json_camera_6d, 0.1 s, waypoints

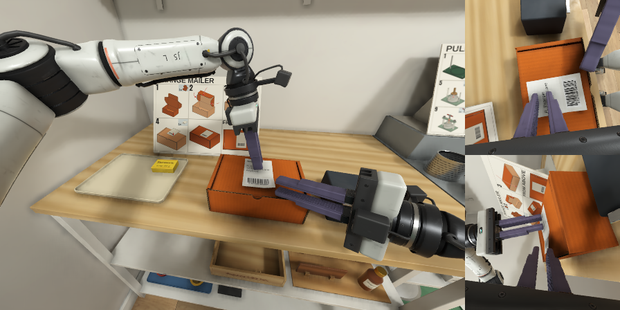R 107 67 330, -77 -17 61, 3 96 29, 16. L 68 19 421, 26 82 51, -16 56 -81, 17. Base. Head 17 34. Camera 351, 0 -83 -56
{"right": {"position": [0.107, 0.067, 0.330], "rotation": [0.636, -0.244, 0.732, 0.027, 0.955, 0.294], "gripper": 0.016}, "left": {"position": [0.068, 0.019, 0.421], "rotation": [0.952, -0.127, -0.279, -0.163, 0.560, -0.812], "gripper": 0.017}, "base": [0.000, 0.000, 0.000], "head": [0.299, 0.601]}

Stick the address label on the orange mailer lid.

{"right": {"position": [0.143, 0.050, 0.284], "rotation": [0.702, -0.217, 0.678, 0.051, 0.965, 0.256], "gripper": 0.051}, "left": {"position": [0.061, 0.035, 0.379], "rotation": [0.952, -0.126, -0.278, -0.165, 0.554, -0.816], "gripper": 0.017}, "base": [0.000, 0.000, 0.000], "head": [0.293, 0.600]}
